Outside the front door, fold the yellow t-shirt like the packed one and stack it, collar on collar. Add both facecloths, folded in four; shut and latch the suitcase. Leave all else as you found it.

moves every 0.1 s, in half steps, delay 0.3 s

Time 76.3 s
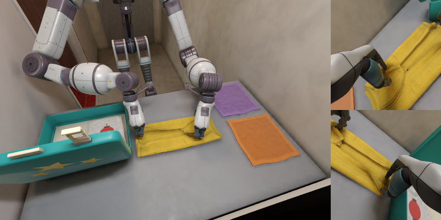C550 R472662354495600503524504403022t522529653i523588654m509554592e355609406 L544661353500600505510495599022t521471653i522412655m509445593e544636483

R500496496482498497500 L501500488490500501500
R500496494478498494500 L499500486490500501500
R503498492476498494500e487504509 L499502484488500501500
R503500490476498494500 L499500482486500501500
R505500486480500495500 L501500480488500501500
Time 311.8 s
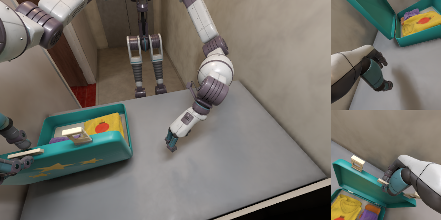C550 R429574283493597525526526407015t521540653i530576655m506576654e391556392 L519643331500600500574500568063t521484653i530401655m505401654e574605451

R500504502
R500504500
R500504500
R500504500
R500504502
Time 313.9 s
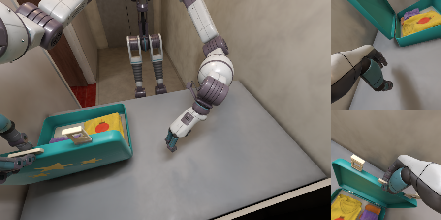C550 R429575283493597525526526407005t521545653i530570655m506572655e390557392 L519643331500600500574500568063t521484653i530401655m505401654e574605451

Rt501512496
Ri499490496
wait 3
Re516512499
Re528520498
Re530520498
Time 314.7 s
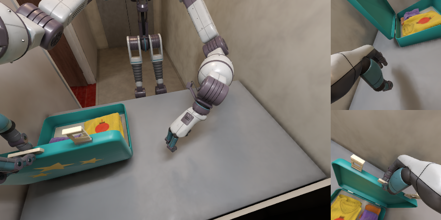C550 R429575283493597525526526407004t521545653i530570654m506569654e390557393 L519643331500600500574500568063t521484653i530401655m505401654e574605451

Re528516498
hold
hold
R495494518494500500500
R489490535488500497500
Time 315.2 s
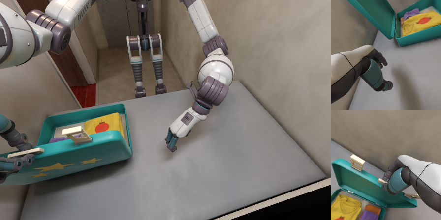C550 R429575283494597525526526407004t521545653i530570654m506569654e396562392 L519644331500600500574500568063t521484653i530401655m505401654e574605451

R487488545486500495500
R487488547486500495500
R489490545486500495500
R489492543486500495500
R489494545486500495500
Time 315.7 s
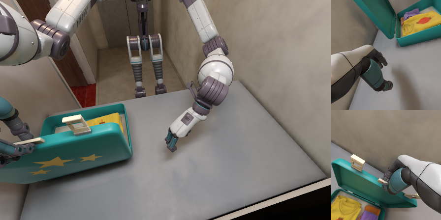C550 R426573291496599514527515405004t521545653i530570654m506569654e387573398 L519643331500600500574500568063t521484653i530401655m505401654e574605451

R489494545486500495500
R489496545488498495500
R489498545488498495500
R489500545486500495500
R489500545486500497500
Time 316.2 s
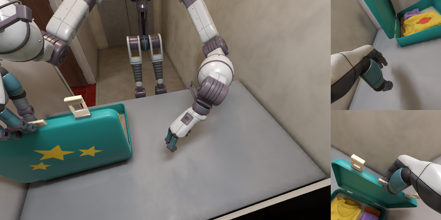C550 R423572302500600500527500404004t521545653i530570654m506569654e376586408 L519643331500600500574500568063t521484653i530401655m505401654e574605451

R491502545488500497500
R491504545488500495500
R491504543486498495500
R489506543486498495500
R491508545486500495500
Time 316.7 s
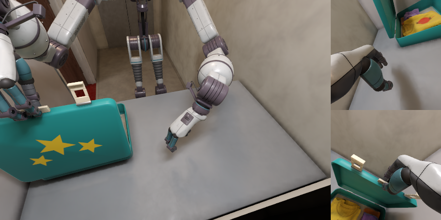C550 R420572312503599487527487405004t521545653i529570654m506569654e368595416 L519643331500600500574500568063t521484653i530401655m505401654e574605451

R491508545486500495500
R491510543488500495500
R491510543488500497500
R491512543486498497500
R491512539486498495500
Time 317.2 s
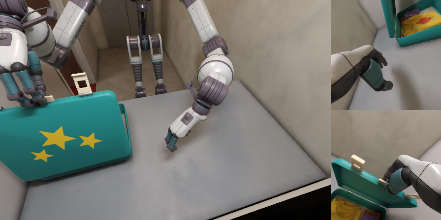C550 R416574324508596472525470408004t521545653i529570654m505569654e358607433 L519644331500600500574500568063t521484653i530401655m505401654e574605451

R496508526
R501502510498500500500
hold
hold
R497506518494500498500t503513496i500492498
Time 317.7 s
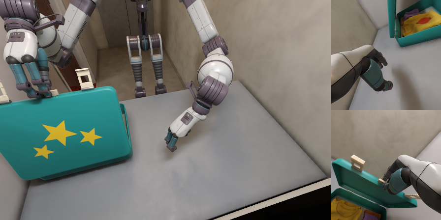C550 R414576332511592463525461411003t520545653i530569654m505569654e354613444 L519643331500600500574500568063t521484653i530401655m505401654e574605451

R491514535488500495500
R491520545486500495500
R491520541484500497500
R491522539484500497500
R491524539484500495500e504540579
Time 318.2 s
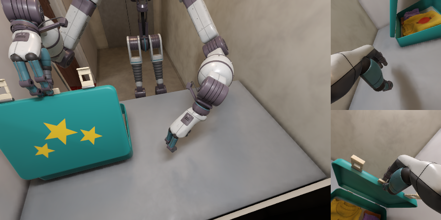C550 R413578336512590457524456414003t521545653i530568654m506569654e352617450 L519644331500600500574500568063t521484653i530401655m505401654e574605451

R491526539484500495500e508540581
R491526539486500497500e510538581
R491528539486500497500e512534581
R491528537484500497500e514532585
R491530537484500495500e516530587
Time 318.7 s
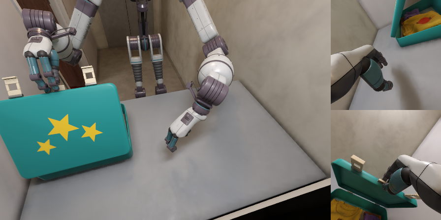C550 R410584347516581443522441422003t521545653i530568654m506569654e352629475 L519644331500600500574500568063t521484653i530401655m505401654e574605451

R491532535484500495500e516526585
R492532533484500497500e518520586
R492534533484500497500e518516586
R492534531484500495500e516512583
R492536533484500495500e514508583
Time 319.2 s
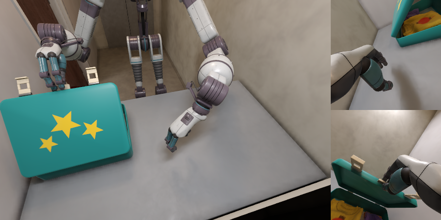C550 R407591356519572433519430431003t521545653i530568654m506569654e355635494 L519644331500600500574500568063t521484653i530401655m505401654e574605451

R492536531484500497500
R494538530484500497500
R494540530484500495500
R492540527486500495500
R492540525486500495500
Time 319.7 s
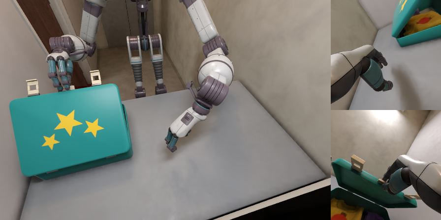C550 R405601364522559422516419444003t521545653i530568654m506569654e359637520 L519643330500600500574500568063t521484653i530401655m505401654e574605451

R494540526484500495500
R494542524484500497500
R494540522486500497500
R495526514492500497500
hold
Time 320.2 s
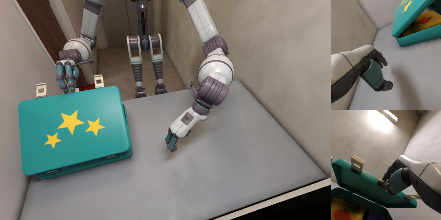C550 R403611371525546415512411456003t521545653i530568654m506569654e356632535 L519644331500600500574500568063t521484653i530401655m505401654e574605451

hold
hold
R499514508494500500500
R497530514488502497500
R495538518488502497500
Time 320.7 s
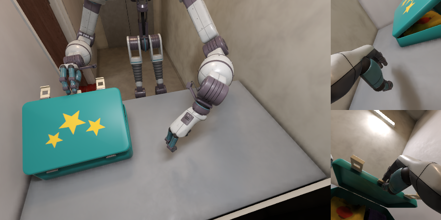C550 R402614373525542413511409459003t521545653i530568654m506569654e354630538 L519643331500600500574500568063t521484653i530401655m505401654e574605451

R495538516488500497500
R497538514486500497500
R497538514486500497500
R497538514488500495500
R497538512488500495500
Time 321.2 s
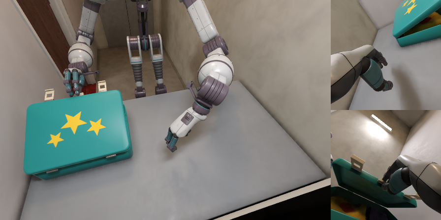C550 R401622376526531408508405471003t521545653i530568654m506569654e352628541 L519643331500600500574500568063t521484653i530401655m505401654e574605451

R497538510488500497500
R497538510488500497500
R497538508486500497500
R497538508486500497500
R499540508488500497500e507510484
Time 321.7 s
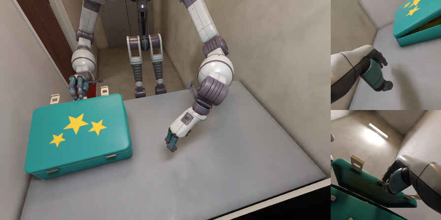C550 R400631379527519406505402481003t521545653i530568654m506569654e351628541 L519644331500600500574500568063t521484653i530401655m505401654e574605451

R500538506490500497500e509510483
R500522504494500498500e507506488
hold
hold
hold
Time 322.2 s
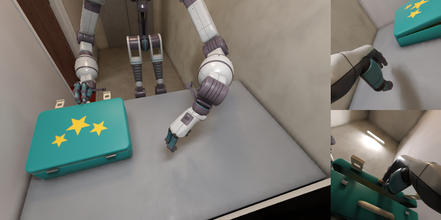C550 R400641380528507404502400494003t521545653i530568654m506569654e354631536 L519643330500600500574500568063t521484653i530401655m505401654e574605451

hold
R500502502498500500500
R500506502
R500506502498502500500
R500506502498502500500
R500506502498500500500
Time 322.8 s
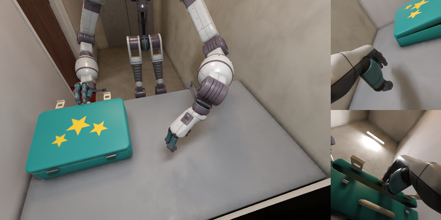C550 R400642381528506404502400494003t521545653i530568654m506569654e354631536 L519644331500600500574500568063t521484653i530401655m505401654e574605451

R500506502498500500500
R500506502498500500500
R500508502498500500500
R500506502498500500500
R500506502498500498500
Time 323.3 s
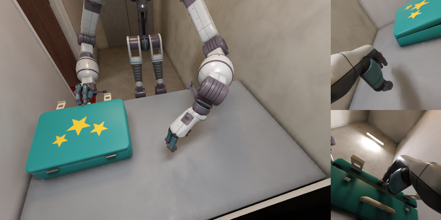C550 R400643381527504404501400496003t521544653i530568654m506569654e355632535 L519644331500600500574500568063t521484653i530401655m505401654e574605451

R500508502498500498500
R500508502498500500500
R500506502498500500500
R500506502498500500500
R500508502498500500500
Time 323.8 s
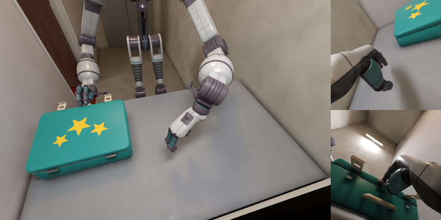C550 R400645381528502404500400498003t521544653i530568654m506569654e356633534 L519644331500600500574500568063t521484653i530401655m505401654e574605451

R500510502498500500500
R500498500
hold
hold
hold
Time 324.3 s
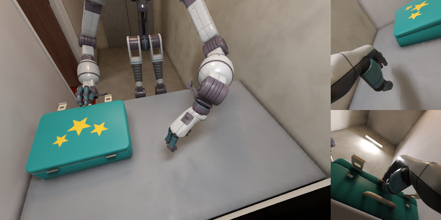C550 R400646381528499404500400501003t521546652i530570655m505570655e357634532 L519644331500600500574500568063t521484653i530401655m505401654e574605451

hold
R500500500
Rt501508498i500495498m500497499 L500498500t500496500i500503500m500503500
Rt500501500i500499500m500499500 L500492500t500494500i500505500m500505500
Rt500499500i500501500m500501500 L498488502i500505500
L496486502t500496500i500505500m500505500
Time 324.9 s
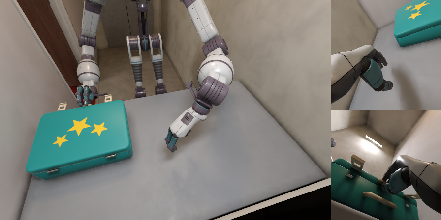C550 R400646381528499404500400501003t521545653i530569655m506570654e357634532 L519643331500600500574500568062t521483653i530401655m505401654e574605451

R500500502t500499500i500501500m500501500 L494486502t500496500i500505500m500505500
R497500508502502500500i500501500m500502500 L492482501i500506500m500505500
R495498516504502500500t500496500i500504500m500504500 L490482503t500497500i500506500m500505500
R495496520506500502500t500493500i500509500m500508500 L486482505500502500500t500497500i500506500m500505500
R495494520508500503500 L483482507t500496500i500506500m500505500
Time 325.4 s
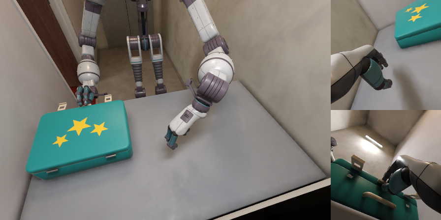C550 R400646382527500404500400500007t521543653i530571655m505571655e357633534 L518639331500600500574500568046t521476653i530409655m506409654e574604450

R493492518508500503500i500505500 L481482507t500496500i500506500m500505500
R493490516510500503500t500499500 L479484507t500496500i500506500m500505500
R493484512514500503500 L475484506t500496500i500506500m500505500
R493482510516500505500 L473484508t500496500i500506500m500505500
R493482508514500505500 L471484510500502500500t500496500i500506500m500505500
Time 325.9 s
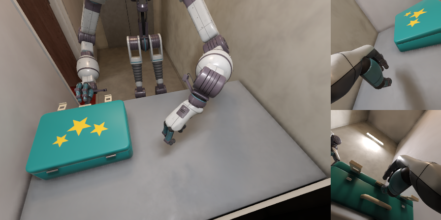C550 R398645386527506404502400494022t521536653i530579655m505579655e354630539 L514635332500600500574500567035t521472653i530418655m506416654e574604450

R494486506510500503500 L473488508t500496500i500506500m500505500
R496492502 L484494503t500495500i500506500m500505500
Lt500495500i500506500m500505500
L500500500t500495500i500506500m500505500
Lt500495500i500507499m500505500
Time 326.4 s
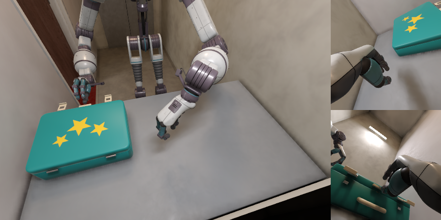C550 R396641388527518405505402482022t521536653i530579655m505579655e350624546 L507631334500600500575500566019t522466653i530427655m506424654e572604448

Lt500495500m500505500
Rt500501500i500498500m500498500 L498500502t499495500m500505500
R496494500504502500500t500505500i500494500m500494500 L479496507500502500500t499495500i500501500m500505500
R492486501510502503500 L457490513t500495500
R488482501512500503500t500505500i500494500m500494500 L439484518500502500500t500495500
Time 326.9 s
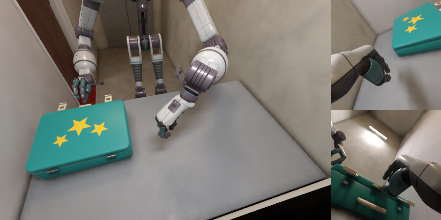C550 R396641388527518405505402483022t521536653i530579655m505579655e350625546 L507631334500600500575500566005t522459653i530436654m506431654e572604448

R486482501512500503500t500504500i500494500m500494500 L430484521500504500500t500495500
R488484499512500505500t500504500i500494500m500494500 L422486522t500495500
R488486499512500505500t500504500i500493499m500494499 L416488524500504500500t500497499i500502499m500501499
R488490497512500503500t500504500m500495499 L412490526t501490496i499507497m500504498
R486492495510500503500t500504500 L410490525500502500500t501487495i499509496m501505498
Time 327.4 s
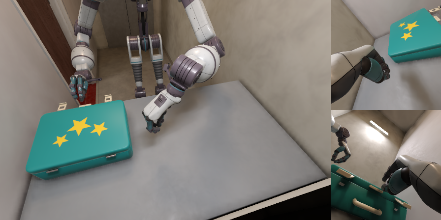C550 R394637388525528408508404473006t521543653i530569655m505569655e347621550 L491628339500600500576500565000t521452654i530435655m506435654e566605446

R482494495508500503500t500504500 L410492525500504500500t501494498i500504499m500501500
R480494495506500500500t500505500 L410494525t501498500i500502500m500499501
R478496492506500500500t500503499i500499500 L416496522500502500500
R475496492506500502500t501509497i499493498m501497499 L420498522500502500500t501499499i500502499
R473496492506500502500t502518493i499487495m501494497 L420500522
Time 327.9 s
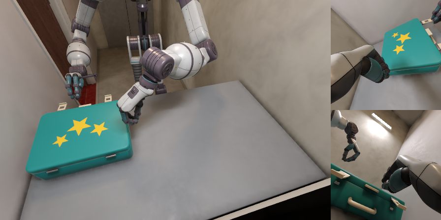C550 R390636387525536410510407465000t521548653i530565654m505565654e344618551 L469625345500600500578500562000t521450652i530436654m506438653e557607444

R473496490506500502500t502521492i499485494m501493497 L418502522500502500500
R473498490506500502500t502513495i500490496m500497499 L416504520500502500500
R473498492506500500500t501504498i500495498m500500501 L414502520
R475498492506500500500t501499500i500499500m500502501 L416504520500502500500
R478498492506500502500t500499500 L420504520t501497500
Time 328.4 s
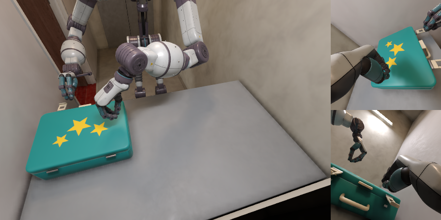C550 R383635385524542412512409460000t521552652i530564654m506561653e339614549 L447625351500600500579500561000t521451652i530436654m506437654e545608440

R480498493504502502500 L426504519500502502500e463492489
R482498495504502502500 L433504517e484474479
R486500495 L443504514498502500500e496464472
R486502495t501502499 L451506512e498464474
R486504495 L461508509e502468476
